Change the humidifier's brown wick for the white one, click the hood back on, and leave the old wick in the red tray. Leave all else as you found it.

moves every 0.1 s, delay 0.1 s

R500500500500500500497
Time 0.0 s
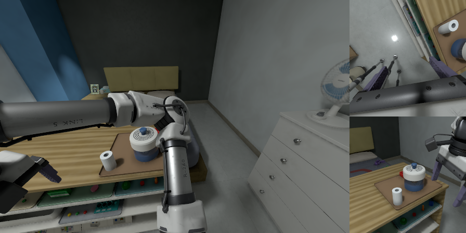C530 R424575277488598516515485598110e497544325

R502500506500502501500
R506501515501505502492
R511502528501509503500
R516502539501513504494
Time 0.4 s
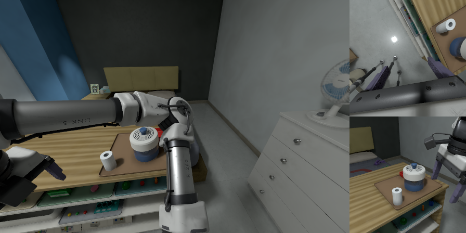C530 R426575281487598518520485597102e500544325

R518502546501515505500e541517506
R519503549502516506495e541518503
R519503550502517506500e547507495
R520502550502517506494e548500489
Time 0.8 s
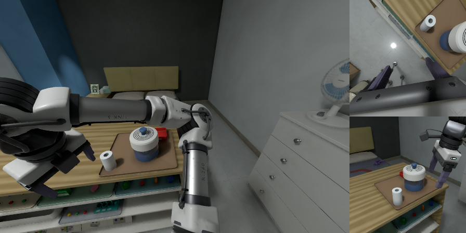C530 R433576301484596522542486590091e516550327

R521502549503516506500
R520503549502516506495
R519503550502517505500
R519503550502517505494
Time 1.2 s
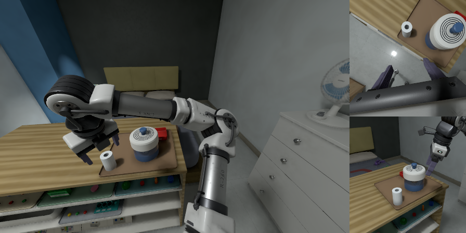C530 R441578322482594529563489577080e534553324

R520502549502516506500
R521502549502516506494e520513495
R520503549502517506500e517511495
R520503549502517505496e514510496
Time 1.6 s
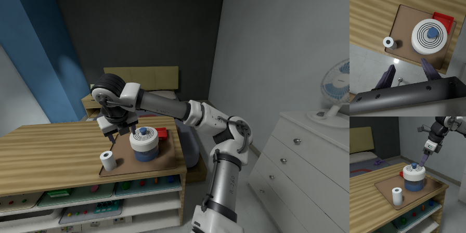C530 R449579343482592535580493559068e544558321

R520503547502516505500
R518502543502514505500
R514502534502511504500
R509501523502508503500
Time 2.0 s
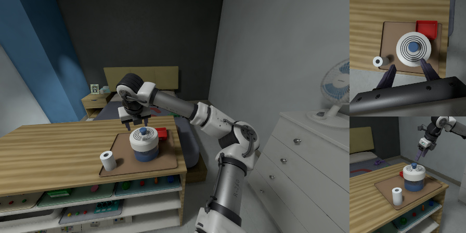C530 R457580362483590541592499540064e549562319

R505501513
R503500506501502501500
R501500503
hold
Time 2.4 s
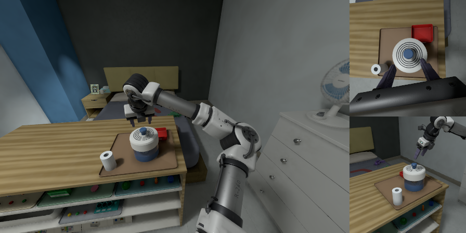C530 R459580367484589543594500535064e550563319

hold
hold
R498510505
R497520511
R495529517500501500500
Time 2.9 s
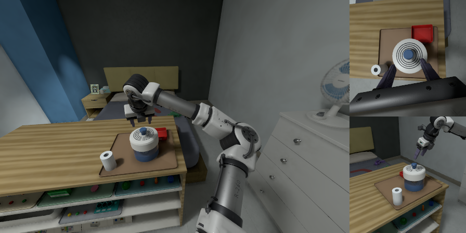C530 R459581368484589544594500535064e550563319

R494532520
R494531518
R496526514500500500460e497516505
R497518509500500500460e497512504
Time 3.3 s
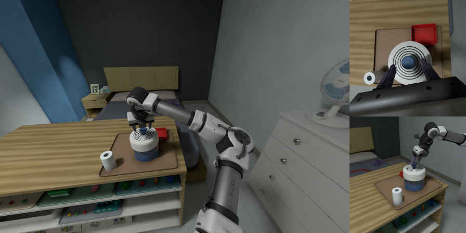C530 R456594375484589543594500534064e549569322

R498512506500500500460e497508503
R499506503500500500460
R500502501500500500460
R499500500500500500490
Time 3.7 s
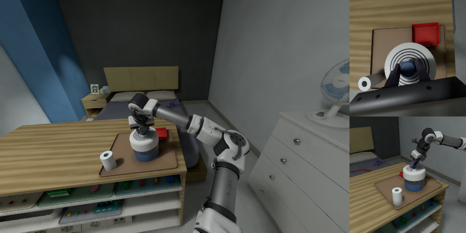C530 R456600378484589543594500534037e548573323

R499500500500500500490
R500500500500500500490
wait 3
R499494500
R499487500
R500476499
R500471499
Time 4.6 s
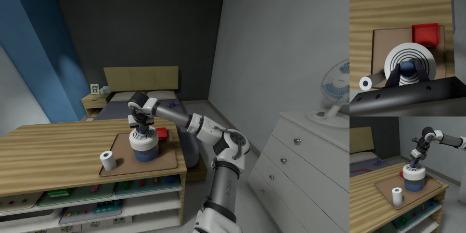C530 R455597378484589543594500534037e547571323

R500470500
R500474500
R501485500
hold
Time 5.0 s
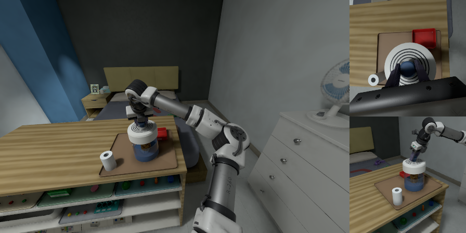C530 R455586378484589543594500534037e545565323

hold
hold
R491500506500499500500
R480500513500497500500
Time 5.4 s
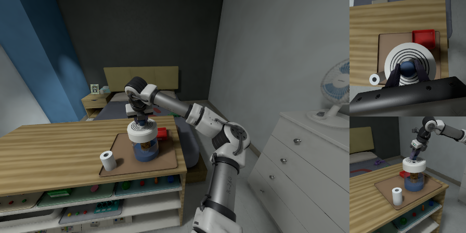C530 R455585378484589543594500534037e545565323

R467501522500496500500
R459501527501496500500
R455501530501495500500
R455502530501495500500
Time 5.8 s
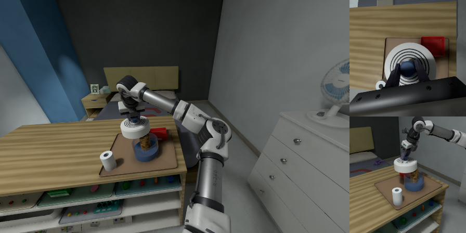C530 R441585387482589542592500539037e533564328

R459506528501495500500
R463512525501495500500
R471521520500496501500
R478530515e479519506
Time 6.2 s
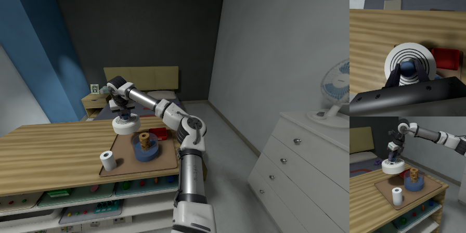C530 R424589399479589541589500546037e514564332

R487540509501499500500
R493547505
R497550502
R499548500
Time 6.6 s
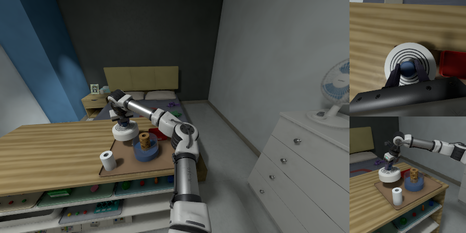C530 R419603402478588541588499547037e509573334

R500538499
R501527500
R501518499
R500513500
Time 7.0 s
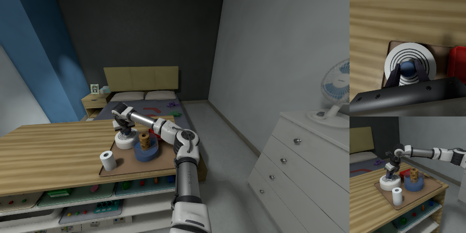C530 R419621402478588541588500547037e511581335

hold
R500505500
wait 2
R500506500499500500515
hold
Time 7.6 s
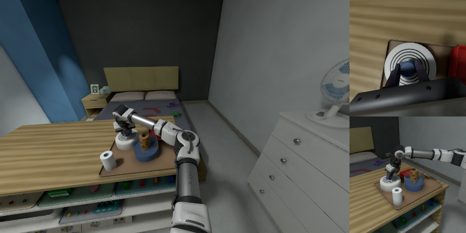C530 R419622402478588541588500547037e512582335

hold
hold
R500499500500500500500
hold
R500494498500500500503
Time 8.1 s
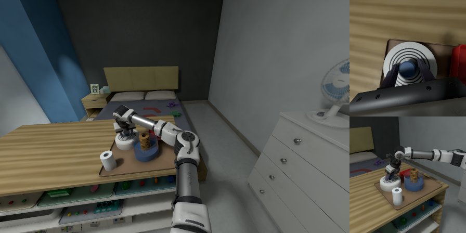C530 R419623402478589541588500547052e512583335

R502484496
R506473493500500500507
R511465488
R518464482500501500504
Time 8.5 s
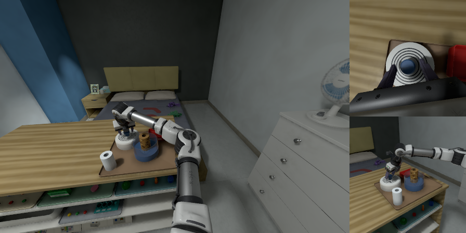C530 R420619401478589541588500547061e513580335

R525468477500502500500
R532476473500504500504
R537482470500505500500e538495490
R541486468500505500504
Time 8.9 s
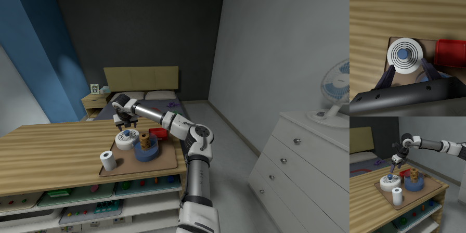C530 R430604391479588542589500545070e524573332

R542488467499505500500
R542489467499504500503
R540490468499504499500
R533492474499504499500
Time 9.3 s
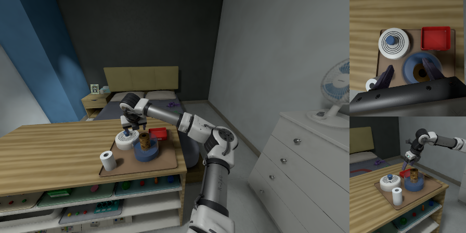C530 R447599378482588543592500538077e542572326

R523494482500503500500
R513497489
R507499495
R503500498
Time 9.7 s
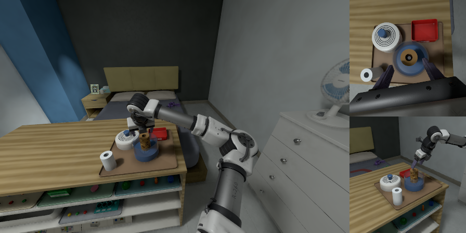C530 R458596370484588544594500535077e552571320

hold
R500501500
hold
hold
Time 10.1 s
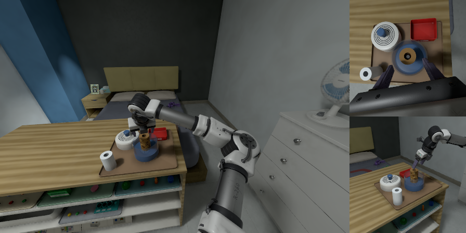C530 R459596369484588544594500535077e553571320

hold
R498509504
R497519509
R495527513499501500500
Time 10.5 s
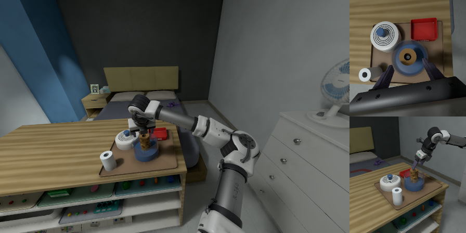C530 R458599370484588544594500535077e552571320

R494530515
R495529514
R496524512500500500475
R497517508
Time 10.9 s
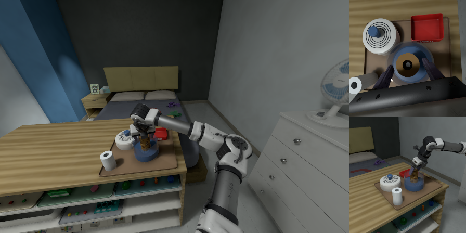C530 R456611376484589543594500534077e550577322

R498511505
R499505502
hold
R499500500
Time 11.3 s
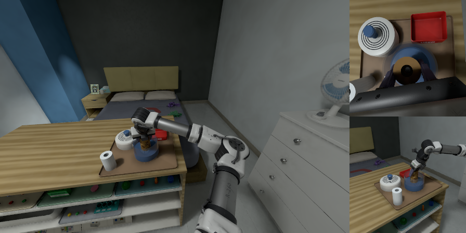C530 R455615378484589543594500534054e549579323

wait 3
R499492500
R499484500
R499476500501500500500
R500472499
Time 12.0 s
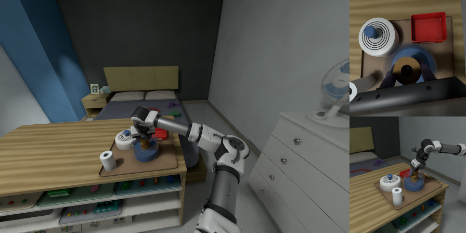C530 R455614378484589543594500534054e549578323

R500468499e498489500
R501468499
R501471499
R501472499
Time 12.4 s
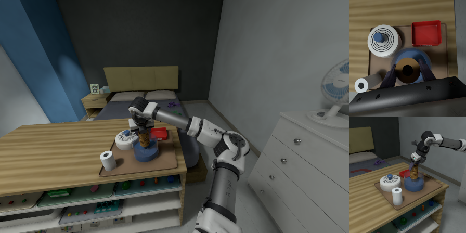C530 R455602378484589543594500534053e548573323

R500474499
R500482500
R500487499
R501491499
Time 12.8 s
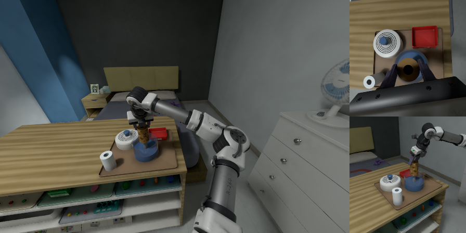C530 R455593378485589543594500534053e546569323

hold
hold
R501495503
R502491510
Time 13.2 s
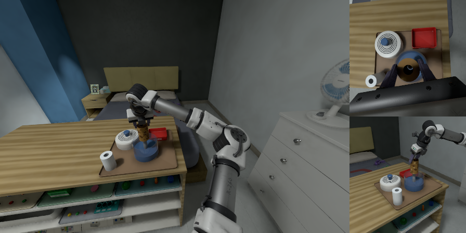C530 R456590378484588544594500534053e546568323

R507491525500501500500
R512496540500503499500
R515499550500504499500
R515500552500504500500
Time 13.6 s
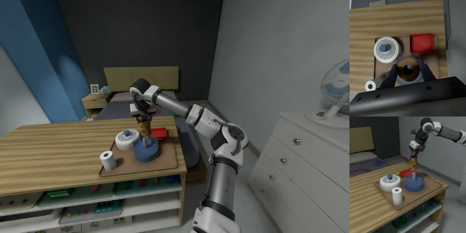C530 R458587388486589544595499532053e544566324

R516503551501505500500
R516506549501504499500
R513513542501503499500
R510522533501503500500
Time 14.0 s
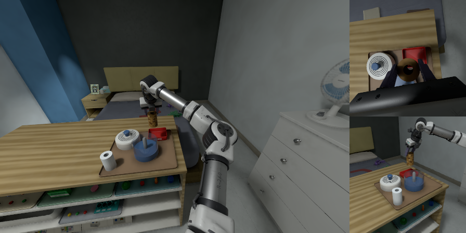C530 R464588409489589545596499526053e536566327

R507533522
R504542513
R501548506e506527502
R500548501e507528501
